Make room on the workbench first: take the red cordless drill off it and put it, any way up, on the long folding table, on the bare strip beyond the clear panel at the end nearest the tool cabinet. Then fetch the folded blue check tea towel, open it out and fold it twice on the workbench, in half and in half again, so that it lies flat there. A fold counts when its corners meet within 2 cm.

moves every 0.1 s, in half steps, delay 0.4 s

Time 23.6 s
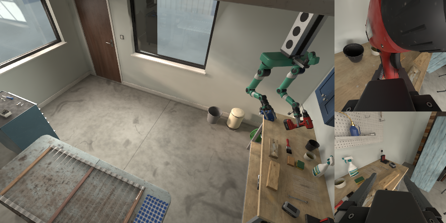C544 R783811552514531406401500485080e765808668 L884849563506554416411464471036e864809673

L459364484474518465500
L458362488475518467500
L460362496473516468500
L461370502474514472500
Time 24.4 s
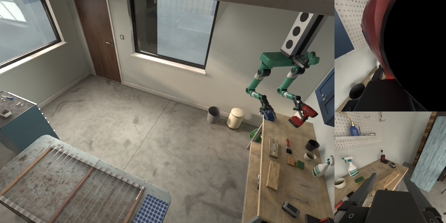C544 R783811552514531406401500485080e765808668 L872809557503528404400501497036e866809674

hold
hold
hold
hold
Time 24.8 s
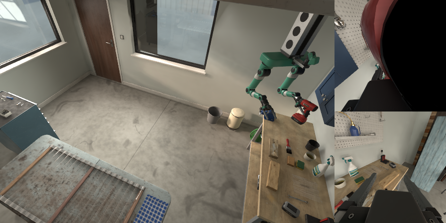C544 R783811552514531406401500485080e765808668 L868797558502520402401512500036e867809674

hold
L499494498
hold
hold
L498494501
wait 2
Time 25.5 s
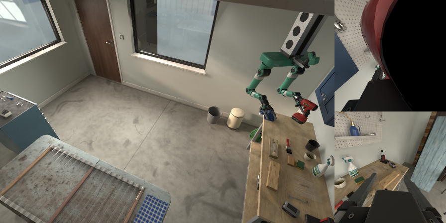C544 R783811552514531406401500485080e765808668 L868796558502519402401512501036e867809674

hold
hold
B500498499
B501494498
